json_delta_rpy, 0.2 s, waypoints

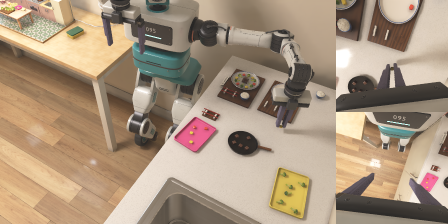R 373 4 278, 0 0 -100, 0 100 0, 128. L 307 641 45, 1 1 -100, -29 96 1, 13. Base. Camera 1239 559 991, -63 -27 -73, -40 92 0

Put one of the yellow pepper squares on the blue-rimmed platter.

{"right": {"position": {"x": 0.0, "y": 0.1, "z": -0.1}}, "left": {"position": {"x": -49.3, "y": 0.8, "z": 7.5}, "rotation": {"roll": -0.5, "pitch": 0.1, "yaw": 1.6}, "grip": 0.09}, "base": {"forward": 0.2, "left": -0.1, "turn_left": 0.0}}
